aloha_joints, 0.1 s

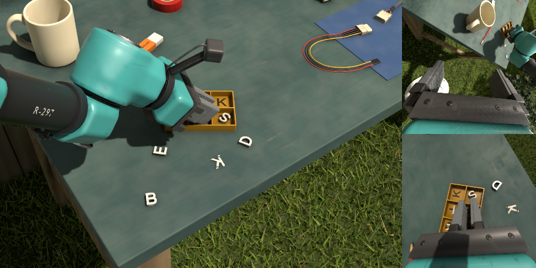R joints -10 66 83 -118 28 -63, 859 -32 28, 71 -6 -70, -7 -100 1, 10. L joints -6 11 136 59 -12 147, 456 229 188, 64 -15 -75, 34 -82 46, 94. Camera 623 -496 606, 28 56 -78, 91 -41 3
[-0.102, 0.190, 2.375, 1.027, -0.209, 2.574, 1.00, -0.176, 1.148, 1.453, -2.068, 0.489, -1.103, 0.11]

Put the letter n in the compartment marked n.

[-0.102, 0.190, 2.375, 1.028, -0.209, 2.573, 1.00, -0.144, 1.134, 1.457, -2.176, 0.383, -1.121, 0.11]
